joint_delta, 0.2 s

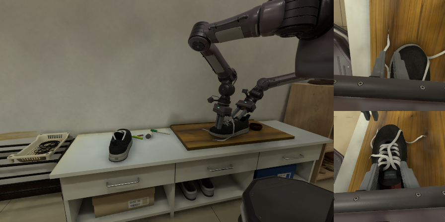R joints 58 26 -83 67 -50 23 -155, 492 33 532, -15 76 -64, 98 19 0, 41. L joints 86 37 -122 101 -64 -13 62, 414 206 506, 1 13 -99, 100 -3 0, 14. Torso joints 470. Base. Camera -331 704 808, 94 -25 -25, -25 -97 2

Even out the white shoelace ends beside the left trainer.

R498499498497504495497499 L472534476473577503449500 T501 B500500500
